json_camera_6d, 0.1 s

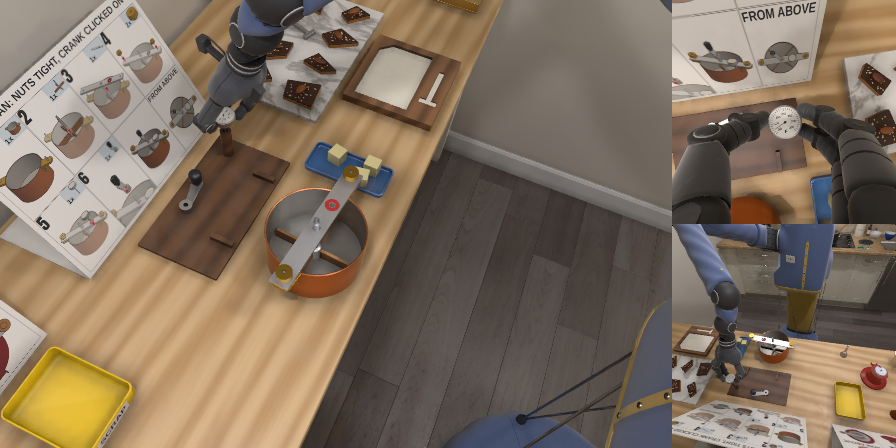R -207 -199 1045, -36 31 88, 59 -66 47, 34, tips 0 -30 176, 15 26 178, -15 29 178. Camera 901, 7 -54 -84
{"arm": {"position": [-0.207, -0.199, 1.045], "rotation": [-0.722, -0.690, -0.053, 0.592, -0.656, 0.469], "gripper": 0.034, "thumb": [0.000, -0.030, 0.176], "index": [0.015, 0.026, 0.178], "middle": [-0.015, 0.029, 0.178]}}

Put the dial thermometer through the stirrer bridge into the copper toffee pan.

{"arm": {"position": [-0.204, -0.216, 1.018], "rotation": [-0.722, -0.690, -0.051, 0.593, -0.656, 0.468], "gripper": 0.020, "thumb": [0.000, -0.018, 0.173], "index": [0.015, 0.018, 0.175], "middle": [-0.015, 0.020, 0.176]}}
